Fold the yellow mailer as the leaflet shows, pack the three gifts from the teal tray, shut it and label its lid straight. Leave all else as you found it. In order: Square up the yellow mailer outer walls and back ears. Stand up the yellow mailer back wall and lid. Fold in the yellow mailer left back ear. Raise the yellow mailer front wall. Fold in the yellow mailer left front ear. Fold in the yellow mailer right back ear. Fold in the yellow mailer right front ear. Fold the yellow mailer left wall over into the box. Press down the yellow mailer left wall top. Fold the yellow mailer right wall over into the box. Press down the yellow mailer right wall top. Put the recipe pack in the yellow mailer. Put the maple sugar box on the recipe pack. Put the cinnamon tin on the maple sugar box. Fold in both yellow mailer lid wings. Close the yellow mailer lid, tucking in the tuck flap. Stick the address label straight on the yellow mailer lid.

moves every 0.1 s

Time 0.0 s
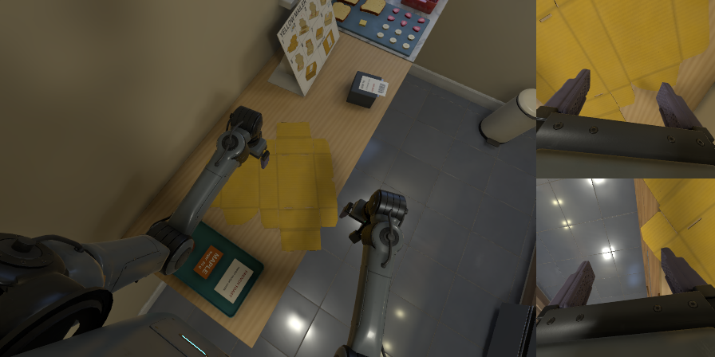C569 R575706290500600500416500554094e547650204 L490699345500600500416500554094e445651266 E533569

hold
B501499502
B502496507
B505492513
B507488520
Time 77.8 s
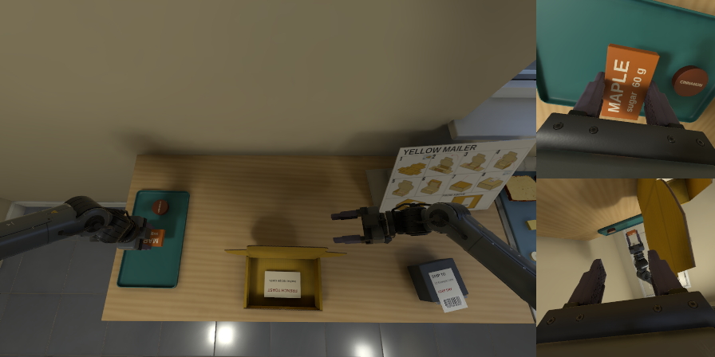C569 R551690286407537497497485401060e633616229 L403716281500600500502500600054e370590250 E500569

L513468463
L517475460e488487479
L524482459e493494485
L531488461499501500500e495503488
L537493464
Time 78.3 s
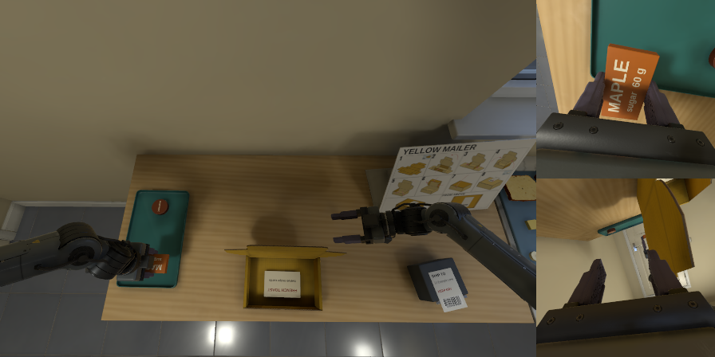C569 R551691285407537497497485401060e633616229 L416705260500600500502500600054e364585238 E500569

L541496470500500500500
L545498477
L548499481
L550499486
L551500490e539527543
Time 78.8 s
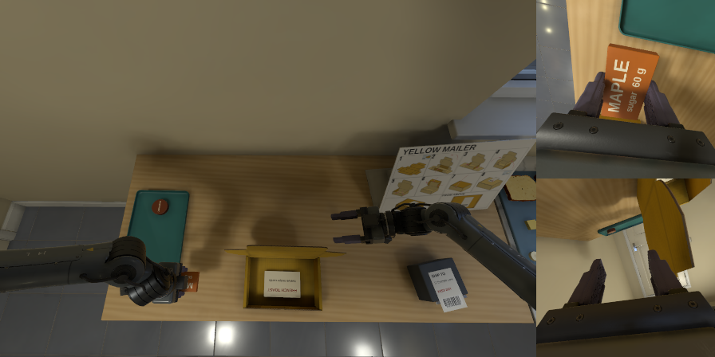C569 R551691285407537497497485401060e633616229 L442704249500600500502500600054e373596251 E500569

L551501494e546527544
L551501497e551526540
L552499499
L554498499e562519534
L554498499e565515530
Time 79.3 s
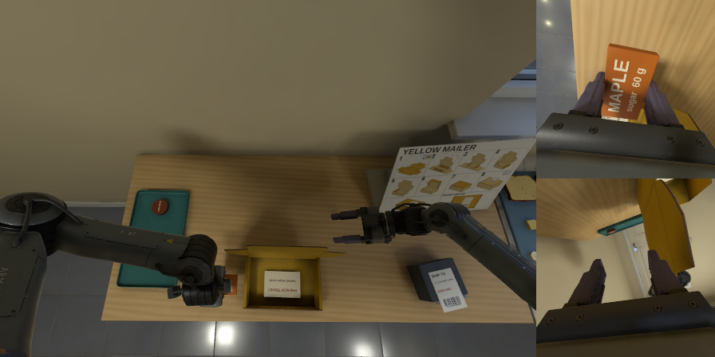C569 R551691285407537497497485401060e633616229 L471704247500600500502500600054e402609272 E500569

L554497499500501500500e565511523
L555498498e569501523
L555500499e570496518
L555504499e561502507
L552510498e552509497
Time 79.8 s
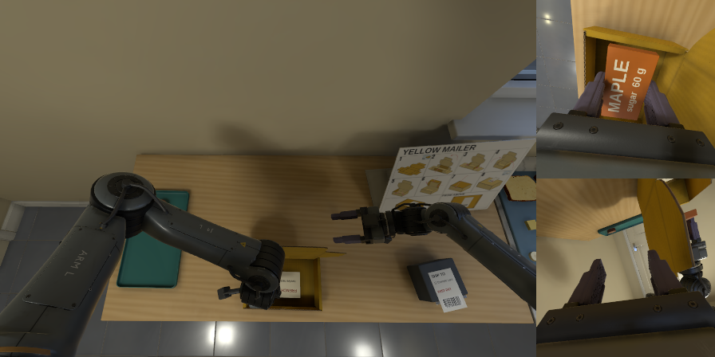C569 R551690286407537497497485401060e633616229 L501705246500600500503500600054e439612282 E500569

L545523499
L535535500
L521545500e515525480
L509549500
L501536501
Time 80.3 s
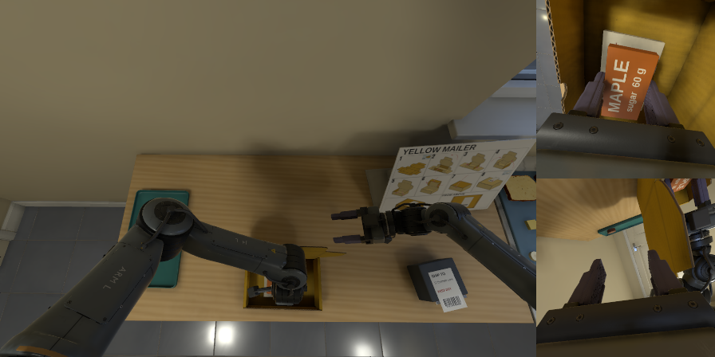C569 R551691285407537497497485401060e633616229 L515726246499600500503500600054e454623274 E500569

L499519501
hold
L499502500500500500517
hold
hold
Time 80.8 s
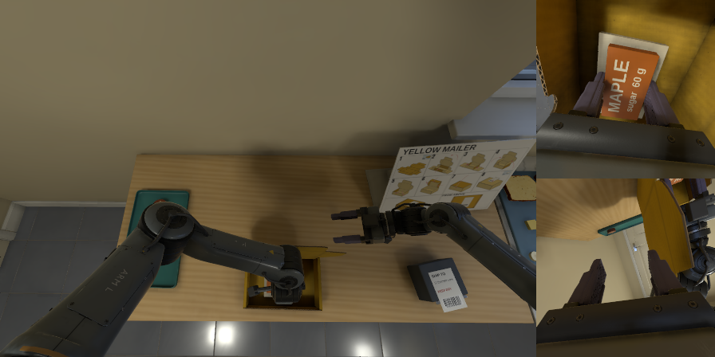C569 R551691286407537497497485401060e633616229 L515729246500600500503500600054e453625272 E500569

hold
hold
hold
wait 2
L495478500500500500507
L489456501e486483516
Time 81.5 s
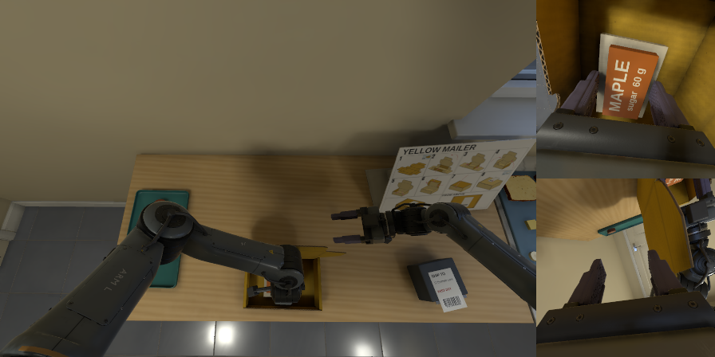C569 R551690285407537497497485401060e633616229 L514728246500600500503500600071e452624273 E500569

L479451503e480478519
L471457502
L462464503e470474518
L456471505e466468519
L451478507e458471512
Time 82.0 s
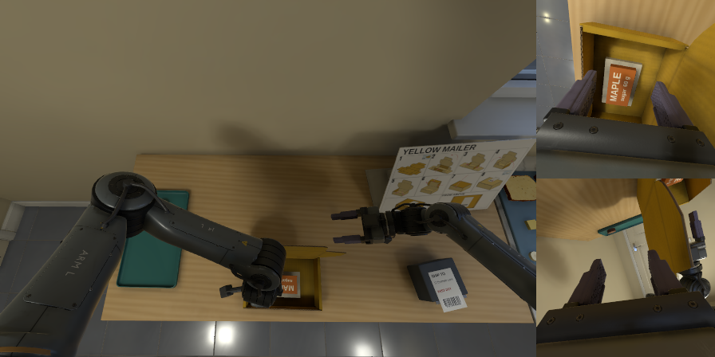C569 R551690286407537497497485401060e633616229 L497704248500600500503500600078e437610283 E500569

L448483508e449477504
L448488510e442481496
L448492512e437485486
L449495516
L449498518
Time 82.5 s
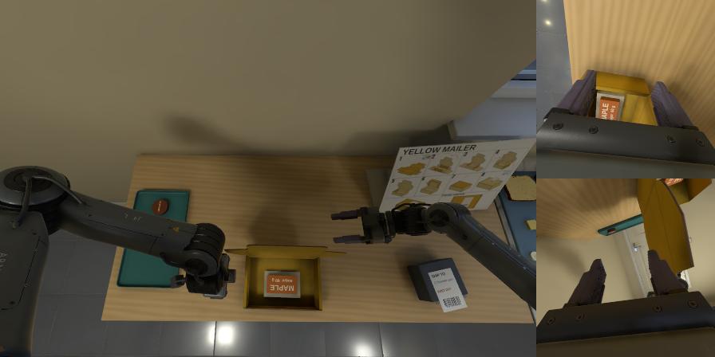C569 R551691286407537498497485401060e633616229 L471698253500600500503500600078e405599279 E500569

L450500521
L452502523
L453503526e460479472
L454504528
L456505530
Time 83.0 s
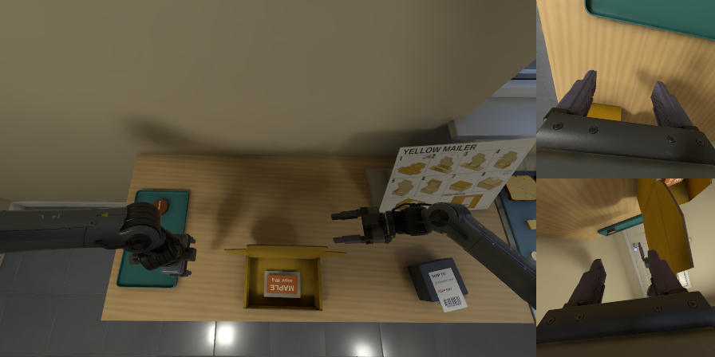C569 R551690286407537497497485401060e633616229 L442698267500600500503500600078e379588264 E500569

L458506532
L460507535
L461507537
L463508538e498493499
L465508540
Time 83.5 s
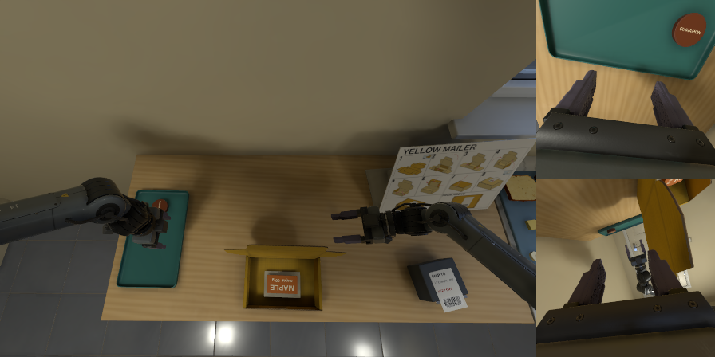C569 R551690285407537497497485401060e633615229 L422702285500600500503500600078e373583257 E500569

L468508542
L469508543
L471508544
L474508542
L485505526
